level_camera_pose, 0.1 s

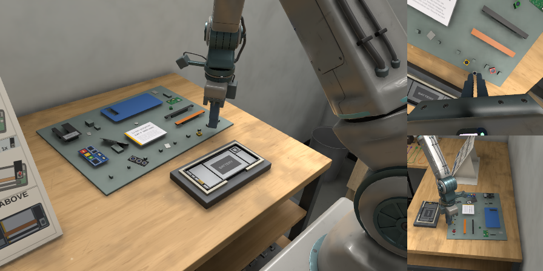R 55 438 709, -1 100 0, 17 0 99, 7. Camera 479, 4 56 83, 100 -7 0
R514609427499600500517500599007

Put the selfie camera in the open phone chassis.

R512605419499600500501500600000
